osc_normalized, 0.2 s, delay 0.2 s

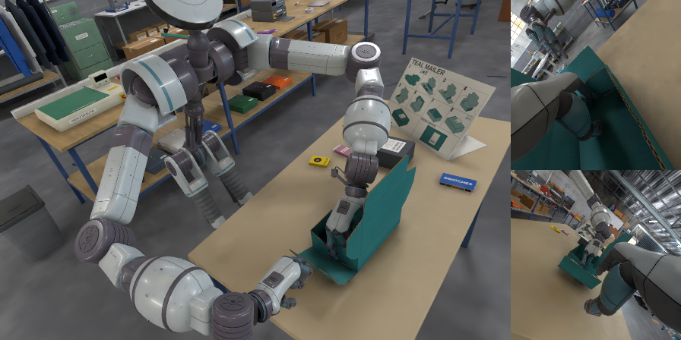R 709 -311 924, 7 47 -88, -2 88 47, 45, tips 21 13 153, 21 102 155, 9 55 92. L 692 -66 822, 16 -3 -99, 1 100 -3, 22, tips 19 -36 150, 23 -104 155, 9 -52 78. Base. Camera 1049 -662 1673, -61 52 -60, 73 67 -17

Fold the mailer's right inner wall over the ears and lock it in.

[0.000, 0.000, 0.000, 0.000, 0.000, 0.000, 0.25, 0.000, 0.000, 0.000, 0.000, 0.000, 0.000, 0.000, 0.000, 0.000, -0.010, 0.002, 0.002, -0.080, 0.014, -0.175, 0.33, 0.000, 0.020, -0.001, -0.002, -0.021, -0.002, -0.003, -0.002, 0.013, 0.000, 0.000, 0.000]
